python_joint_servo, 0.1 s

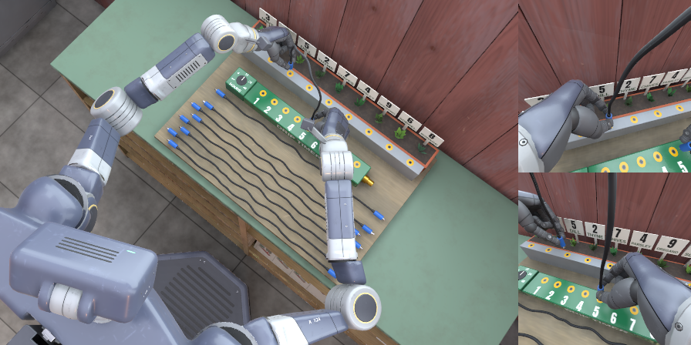R joints 26 68 -75 72 60 -48 55, 645 -6 110, -1 57 -82, 100 1 0, 1, tips 14 36 125, 16 59 126, 6 45 64, -10 42 57, -21 41 51. L joints 26 68 -52 53 65 -57 27, 723 140 141, 4 -56 -83, -100 -8 0, 1, tips 14 -35 124, 17 -57 126, 7 -45 63, -10 -43 56, -22 -42 51. Torso joints 588. Base. Camera 170 -211 1363, 21 17 -96, 64 -77 1
right.servo_j([0.453, 1.185, -1.304, 1.265, 1.041, -0.838, 0.952])
right.gripper.move(0.001)
right.move_thumb(0.014, 0.036, 0.125)
right.move_index(0.016, 0.059, 0.126)
right.move_middle(0.006, 0.045, 0.064)
right.move_ring(-0.010, 0.042, 0.057)
right.move_little(-0.021, 0.041, 0.051)
left.servo_j([0.451, 1.188, -0.901, 0.918, 1.130, -0.998, 0.472])
left.gripper.move(0.001)
left.move_thumb(0.014, -0.035, 0.124)
left.move_index(0.017, -0.057, 0.126)
left.move_middle(0.007, -0.045, 0.063)
left.move_ring(-0.010, -0.043, 0.056)
left.move_little(-0.022, -0.042, 0.051)
torso.move(0.588)
base.move(0.000, 0.000, 0.000)

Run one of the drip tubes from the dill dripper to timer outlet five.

right.servo_j([0.453, 1.155, -1.307, 1.249, 1.034, -0.809, 0.933])
right.gripper.move(0.000)
right.move_thumb(0.016, 0.048, 0.122)
right.move_index(0.018, 0.048, 0.123)
right.move_ring(-0.010, 0.043, 0.056)
right.move_little(-0.021, 0.041, 0.052)
left.servo_j([0.444, 1.162, -0.890, 0.896, 1.141, -0.970, 0.443])
left.gripper.move(0.000)
left.move_thumb(0.016, -0.044, 0.122)
left.move_index(0.018, -0.048, 0.123)
left.move_little(-0.021, -0.042, 0.051)
